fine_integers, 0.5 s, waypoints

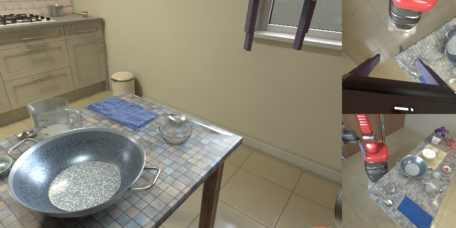R 463 -22 1151, 0 0 -100, 0 100 0, 128. Camera -137 341 1290, 87 -14 -47, -15 -99 2
46262,-2188,115113,-4,-31413,1,12800

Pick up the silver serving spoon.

46925,-1894,114419,-1168,-31064,18,8800
